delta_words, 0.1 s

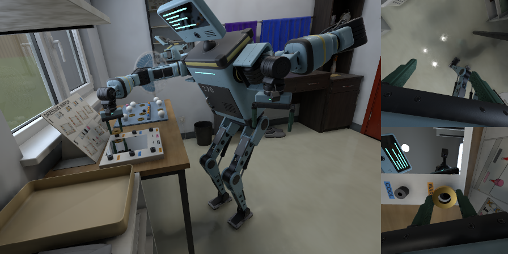R -451 408 1005, 0 100 1, -89 0 -45, 47. L 271 302 669, 1 100 0, -86 1 52, 110. Base. Camera 474, -3 39 92, 100 9 0

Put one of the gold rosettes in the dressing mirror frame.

R left 1 down 2 near 1 close 9 B500500500
